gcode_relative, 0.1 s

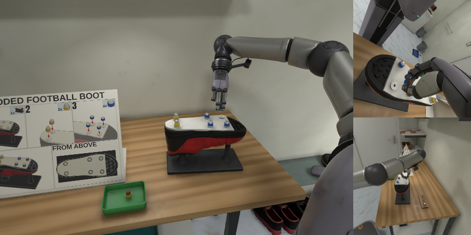R 465 -251 211, 0 0 -100, -51 86 0, 10, tips 12 28 104, 19 49 105, 5 52 105, -8 36 46. Base. Camera 101 304 510, 64 -61 -47, -70 -72 0

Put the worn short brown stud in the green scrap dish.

G91 G1 X3.4 Y21.0 Z2.2 A0.0 B-0.1 C-4.1 S0.0
